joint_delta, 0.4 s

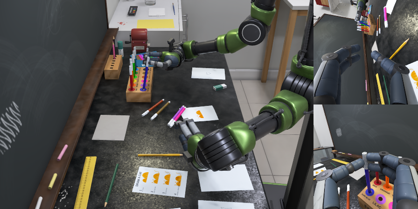R joints 20 5 65 93 -108 -24, 544 -144 157, 69 70 19, 72 -70 -2, 4, tips 0 -11 129, 12 10 130, -12 10 130. L joints 49 -12 106 40 -109 -100, 377 262 143, 46 -87 -15, -13 10 -99, 22, tips 0 20 146, 12 -19 147, -12 -18 146. Torso joints 643. Base. Camera 326 1044 734, 13 -83 -54, -99 -14 -2

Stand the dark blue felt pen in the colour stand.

R495507482503501487496t500501499i500499499m500498499 L500500500500500500499t500499500i500500500m500500500 B500500500
